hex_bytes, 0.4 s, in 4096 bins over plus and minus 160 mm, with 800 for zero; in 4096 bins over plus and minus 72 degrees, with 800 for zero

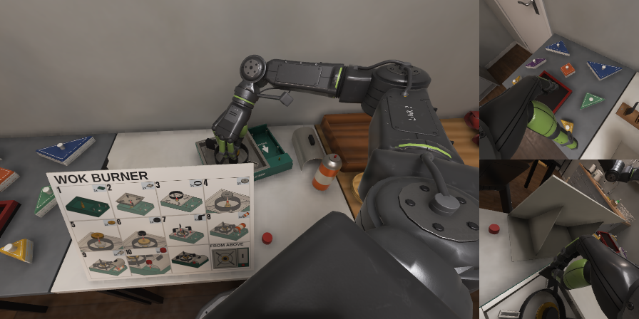R -19 454 389, -6 100 -8, -58 -10 -81, 0, tips 15 40 123, 24 52 125, 6 52 125, -10 42 56, -22 42 51. L -614 293 208, 35 91 21, 88 -25 -40, 96, tips 15 12 123, 21 -106 124, 4 -106 125, -13 -107 122, -28 -104 102. Base. Head -36 51. Camera 614, 0 78 63, 100 0 0

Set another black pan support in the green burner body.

8EB47993680181C6E4FF6800800800800800800800800800800800800800800800809802803800800800000800800800800800800800800800800800800800800800800800800800800
